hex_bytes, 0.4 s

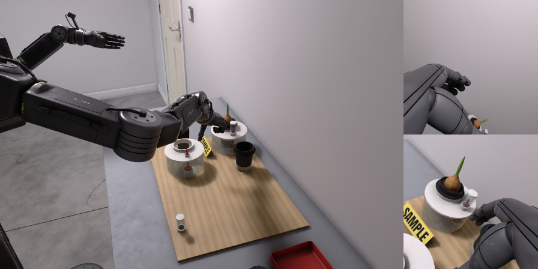R 11 585 932, -13 97 19, 80 -2 61, 81, tips 13 -8 104, 20 87 104, 5 88 105, -8 34 56, -18 33 50. L -356 328 1232, 82 3 -57, -55 -27 -79, 81, tips 13 10 103, 18 -89 104, 3 -89 105, -11 -90 102, -24 -88 86. Base. Camera 746, -2 53 85, 100 4 0

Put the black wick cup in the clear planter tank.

6289A37B1726848B7E000800800800800800800800800800800800800800800800800800800800800800000800800800800800800800800800800800800800800800800800800
